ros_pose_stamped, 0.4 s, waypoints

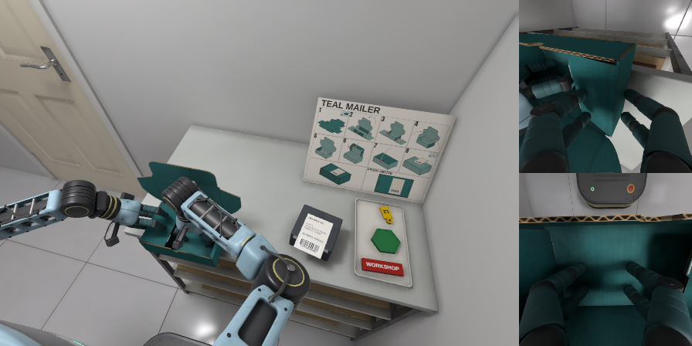R 438 -41 817, 0 0 -100, 0 100 0, 52, tips 19 -34 131, 19 35 131, -19 34 131, -19 -33 131. L 433 85 862, 32 -42 -85, 0 90 -45, 48, tips 18 32 132, 19 -32 132, -19 -29 131, -19 31 131. Base. Camera 148 -316 1548, 61 17 -78, 25 -97 -1
right_pose: {position: {x: 0.4378, y: -0.0408, z: 0.8174}, orientation: {x: -0.001, y: 1.000, z: 0.000, w: 0.000}}
right_gripper: {position: 0.0522}
right_thumb: {thumb_x: 0.0188, thumb_y: -0.0336, thumb_z: 0.1311}
right_index: {index_x: 0.0186, index_y: 0.0348, index_z: 0.1312}
right_middle: {middle_x: -0.0186, middle_y: 0.0340, middle_z: 0.1312}
right_ring: {ring_x: -0.0186, ring_y: -0.0334, ring_z: 0.1311}
left_pose: {position: {x: 0.4327, y: 0.0855, z: 0.8624}, orientation: {x: -0.039, y: 0.961, z: -0.226, w: 0.155}}
left_gripper: {position: 0.0483}
left_thumb: {thumb_x: 0.0184, thumb_y: 0.0325, thumb_z: 0.1318}
left_index: {index_x: 0.0186, index_y: -0.0320, index_z: 0.1315}
left_middle: {middle_x: -0.0186, middle_y: -0.0292, middle_z: 0.1308}
left_ring: {ring_x: -0.0186, ring_y: 0.0305, ring_z: 0.1311}
base: {forward: 0.0000, left: 0.0000, turn_left: 0.000}

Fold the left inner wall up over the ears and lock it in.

right_pose: {position: {x: 0.4374, y: -0.0420, z: 0.8077}, orientation: {x: -0.001, y: 1.000, z: -0.002, w: -0.003}}
right_gripper: {position: 0.0372}
right_thumb: {thumb_x: 0.0188, thumb_y: -0.0325, thumb_z: 0.1311}
right_index: {index_x: 0.0186, index_y: 0.0299, index_z: 0.1312}
right_middle: {middle_x: -0.0186, middle_y: 0.0386, middle_z: 0.1311}
right_ring: {ring_x: -0.0186, ring_y: -0.0325, ring_z: 0.1312}
left_pose: {position: {x: 0.4343, y: 0.0826, z: 0.8448}, orientation: {x: -0.011, y: 0.984, z: -0.040, w: 0.171}}
left_gripper: {position: 0.0317}
left_thumb: {thumb_x: 0.0184, thumb_y: 0.0251, thumb_z: 0.1298}
left_index: {index_x: 0.0186, index_y: -0.0226, index_z: 0.1295}
left_middle: {middle_x: -0.0186, middle_y: -0.0201, middle_z: 0.1288}
left_ring: {ring_x: -0.0186, ring_y: 0.0207, ring_z: 0.1291}
base: {forward: 0.0001, left: 0.0000, turn_left: 0.000}
